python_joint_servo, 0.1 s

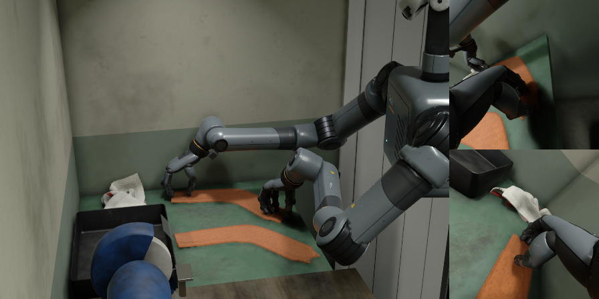R joints 29 36 -19 78 35 -58 12, 693 -322 874, 2 1 -100, 99 10 2, 35, tips 17 21 124, 26 73 125, 6 72 124, -15 73 121. L joints 42 13 -79 103 15 -66 48, 391 -205 868, 2 -2 -100, -64 77 -3, 30, tips 17 -24 124, 26 -70 125, 6 -70 125, -15 -71 121. Torso joints 699. Base. Camera 480 1431 1732, 4 -92 -38, -100 -3 -2
right.servo_j([0.498, 0.623, -0.339, 1.355, 0.608, -1.004, 0.217])
right.gripper.move(0.035)
right.move_thumb(0.017, 0.021, 0.124)
right.move_index(0.026, 0.073, 0.125)
right.move_middle(0.006, 0.072, 0.124)
right.move_ring(-0.015, 0.073, 0.121)
left.servo_j([0.731, 0.220, -1.370, 1.799, 0.257, -1.152, 0.835])
left.gripper.move(0.030)
left.move_thumb(0.017, -0.024, 0.124)
left.move_index(0.026, -0.070, 0.125)
left.move_middle(0.006, -0.070, 0.125)
left.move_ring(-0.015, -0.071, 0.121)
torso.move(0.699)
base.move(0.000, 0.000, 0.000)

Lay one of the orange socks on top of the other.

right.servo_j([0.498, 0.618, -0.342, 1.341, 0.607, -0.991, 0.212])
right.move_index(0.026, 0.072, 0.125)
right.move_middle(0.006, 0.072, 0.125)
left.servo_j([0.727, 0.218, -1.374, 1.785, 0.253, -1.140, 0.835])
left.move_index(0.025, -0.069, 0.124)
left.move_middle(0.006, -0.069, 0.124)
